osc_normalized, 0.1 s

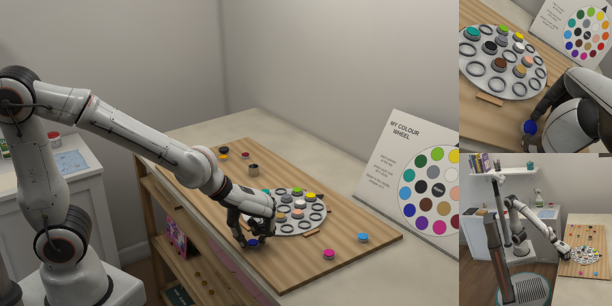R 404 -305 40, 0 -1 -100, 80 -60 1, 13, tips 22 41 177, 22 90 178, 9 62 105, -14 57 93, -30 56 84. Base. Camera -442 -905 805, 71 55 -44, 58 -81 -7

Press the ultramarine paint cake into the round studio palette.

[0.008, 0.005, 0.045, 0.000, 0.000, 0.000, 1.00, 0.000, 0.019, -0.004, 0.002, -0.014, -0.002, 0.003, -0.003, -0.012, 0.000, -0.004, -0.009, 0.000, 0.000, -0.009, 0.000, 0.000, 0.000]
